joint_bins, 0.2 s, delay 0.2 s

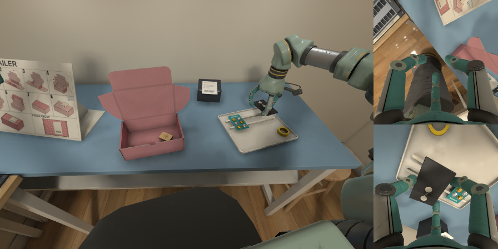R joints 106 60 -112 77 -111 100 70, 523 -476 80, 0 0 -100, -7 100 0, 71, tips 0 -50 147, 34 20 146, -35 22 146. L joints 148 46 -123 98 -95 111 -14, 460 296 344, 17 0 -99, 92 -35 16, 44, tips 0 30 147, 25 -15 147, -26 -15 147. Torso joints 255. Base. Head -15 46. Camera 103 -22 512, 67 -18 -72, -26 -97 0

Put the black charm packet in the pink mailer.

133 126 129 142 127 132 123 101 128 128 128 128 128 128 128 128 128 128 128 128 128 128 128 128 79 128 128 128 128 128 128 128 128 128 128 128 128 128 128 128
